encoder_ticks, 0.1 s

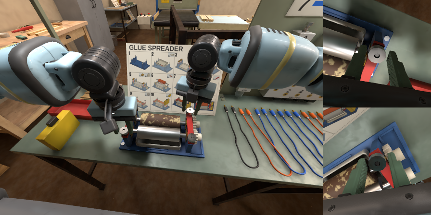R joints 131 22 -95 94 100 -89 91, 514 -69 109, 1 -1 -100, -34 -94 0, 35. L joints 127 42 -87 124 99 -94 -90, 403 151 110, 0 1 -100, -12 99 1, 35. Torso joints 376. Base. Head 6 46. Camera 206 8 429, 69 7 -72, 10 -100 0
3538,2298,965,3113,3185,1039,3081,35,3491,2521,1061,3458,3179,979,1023,35,376,0,0,2048,2113,2569

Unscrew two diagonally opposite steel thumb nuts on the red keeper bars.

3550,2297,951,3111,3198,1049,3396,35,3481,2521,1072,3460,3173,971,707,35,376,0,0,2048,2113,2569
